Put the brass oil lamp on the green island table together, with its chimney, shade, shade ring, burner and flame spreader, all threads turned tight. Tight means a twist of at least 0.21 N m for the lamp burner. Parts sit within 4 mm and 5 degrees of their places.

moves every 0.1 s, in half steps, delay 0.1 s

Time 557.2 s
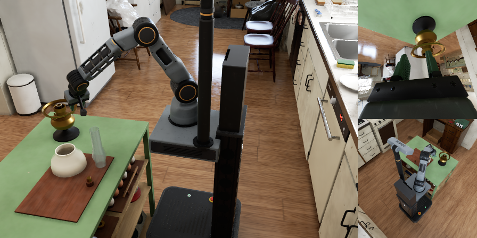C533 R380693573466584542422500437038e466607571

R518488415503462511500
R516490413501462511500
R517490411501462511500
R520490408498462512500
R525490405496462511500
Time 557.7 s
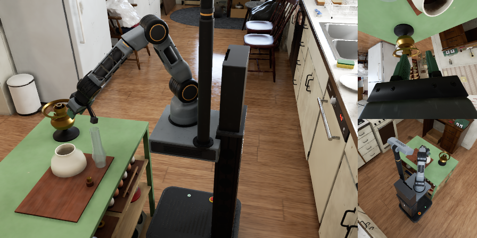C533 R384689551445578529449496414038e475603567

R527492404497462510500
R529498404498462508500
R531510407499460504500
R535528413502460501500
R539548422503460497500
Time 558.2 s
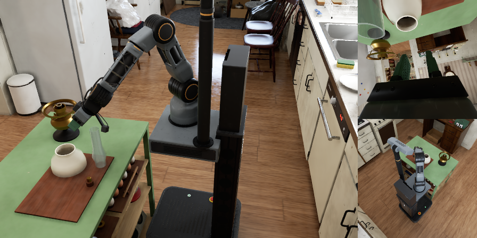C533 R392688526433574506481491402038e480602564

R540572439504464493500
R539592455506466487500
R535606473509470484500
R534610485510474482500
R530608492508478480500
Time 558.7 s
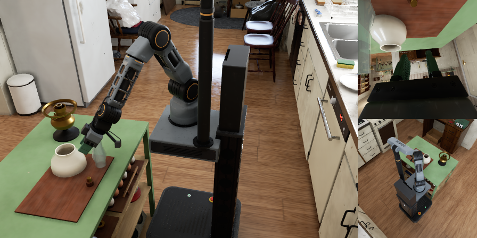C533 R402708511439579490513497401038e475607555

R525600495508482481500
R511580497506488487500
R499558496502494492500
R494532498
R496512499
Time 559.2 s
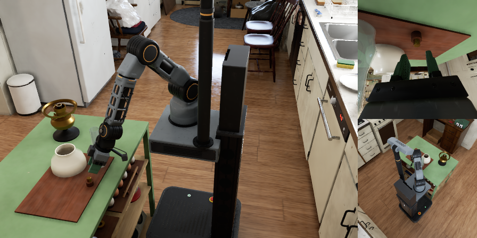C533 R406731509452587487526500404038e464617546

hold
hold
hold
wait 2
R489524496
R476546495
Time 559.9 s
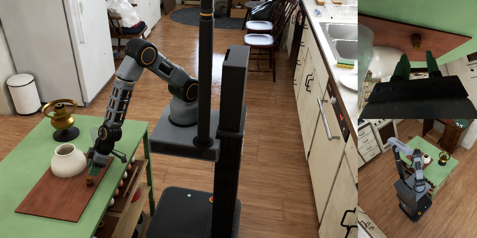C533 R405733509452587487526500404038e463618546

R473552494
R476542495500498500491
R487526496
R492512498
hold
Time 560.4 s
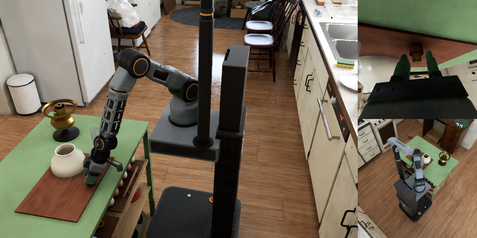C533 R400744507453587487527500404036e456627542

R500500500499500502491
hold
R502500501500500500492
hold
R500500500500500500492
